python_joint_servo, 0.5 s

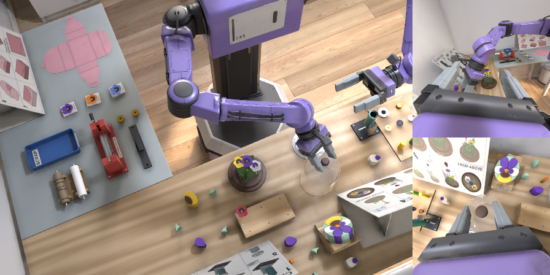R joints 97 20 81 90 49 66 34, 614 40 981, 56 29 -78, 46 -89 0, 51. L joints 146 50 20 105 59 -71 62, 500 138 1140, 6 -100 -7, -94 -4 -34, 94. Torso joints 731. Base. Camera 1009 -376 2332, -41 6 -91, 32 94 -8
right.servo_j([1.696, 0.356, 1.417, 1.572, 0.854, 1.158, 0.589])
right.gripper.move(0.051)
left.servo_j([2.542, 0.872, 0.348, 1.833, 1.034, -1.243, 1.080])
left.gripper.move(0.094)
torso.move(0.731)
base.move(0.000, 0.000, 0.000)

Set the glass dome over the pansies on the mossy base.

right.servo_j([1.695, 0.354, 1.417, 1.569, 0.853, 1.157, 0.589])
right.gripper.move(0.010)
left.servo_j([2.541, 0.873, 0.348, 1.832, 1.035, -1.244, 1.081])
